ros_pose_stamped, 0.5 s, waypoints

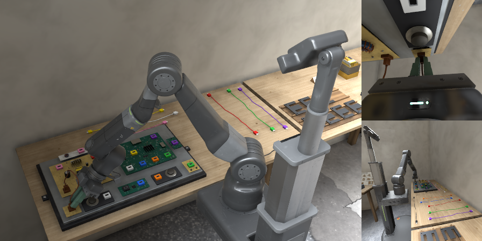R 297 547 66, -1 69 -72, -100 1 2, 9. Base. Camera -761 731 1206, 69 -39 -61, -48 -88 2
pose: {position: {x: 0.2965, y: 0.5474, z: 0.0656}, orientation: {x: -0.651, y: 0.661, z: 0.268, w: 0.260}}
gripper: {position: 0.0090}
base: {forward: 0.0000, left: 0.0000, turn_left: 0.000}

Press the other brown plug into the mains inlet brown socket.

pose: {position: {x: 0.2962, y: 0.5472, z: 0.0569}, orientation: {x: -0.652, y: 0.662, z: 0.265, w: 0.256}}
gripper: {position: 0.0000}
base: {forward: 0.0001, left: 0.0003, turn_left: 0.000}
